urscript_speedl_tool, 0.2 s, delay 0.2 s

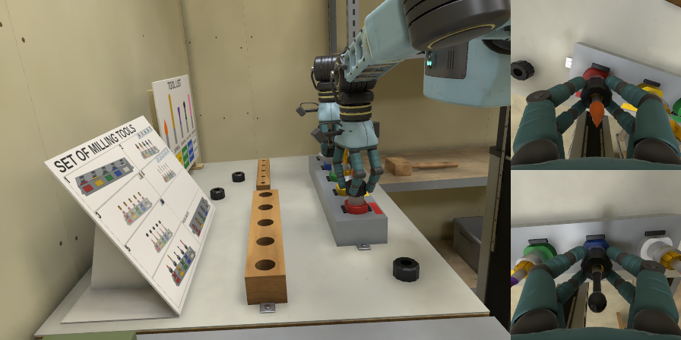R 191 263 1004, 0 100 0, 9 0 100, 24, tips 20 -19 130, 19 21 131, -19 21 131, -19 -20 130. L 183 263 704, 0 100 0, -26 0 97, 24, tips 20 19 130, 19 -21 131, -19 -20 131, -19 21 131. Base. Camera 376, -3 29 96, 100 9 0

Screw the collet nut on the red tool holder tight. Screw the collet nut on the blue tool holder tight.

speedl(in_tool([0.003, 0.000, 0.003, 0.01, 0.00, -2.17]), a=5) # right
rq_move(171) # right
set_thumb([0.000, 0.000, 0.000]) # right
set_index([0.000, 0.000, 0.000]) # right
set_middle([0.000, 0.000, 0.000]) # right
set_ring([0.000, 0.000, 0.000]) # right
speedl(in_tool([0.000, 0.000, 0.000, -0.01, 0.00, -2.12]), a=5) # left
rq_move(170) # left
set_thumb([0.000, 0.000, 0.000]) # left
set_index([0.000, 0.000, 0.000]) # left
set_middle([0.000, 0.000, 0.000]) # left
set_ring([0.000, 0.000, 0.000]) # left
set_base([0.000, 0.000, 0.00])
